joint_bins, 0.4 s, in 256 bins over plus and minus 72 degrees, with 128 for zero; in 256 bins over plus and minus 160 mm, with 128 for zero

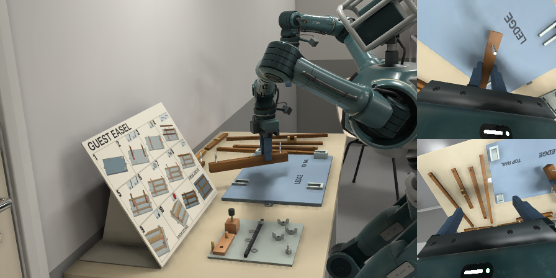R joints 149 50 -117 111 -50 98 -125, 351 -225 1055, 0 0 -100, 0 100 0, 110. L joints 124 22 -120 110 -64 67 -73, 391 66 866, 0 0 -100, -54 84 0, 20. Torso joints 256. Base. Camera 111 1533 1323, 29 -92 -26, -96 -29 -6

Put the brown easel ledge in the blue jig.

128 128 128 128 128 128 128 255 134 143 130 152 124 130 108 1 128 128 128 128
